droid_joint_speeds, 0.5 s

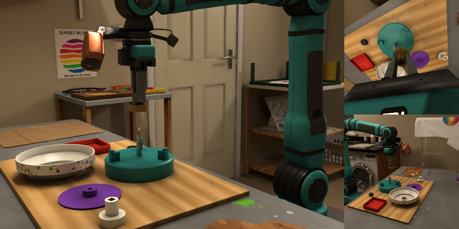R joints 29 -3 102 0 81 3, 551 -276 209, 0 -1 -100, 54 84 0, 23. Camera 1222 253 316, -83 -54 -18, -54 84 -2

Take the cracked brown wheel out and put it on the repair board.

[-0.32, 0.13, 0.01, 0.00, -0.15, 0.32, 0.83]
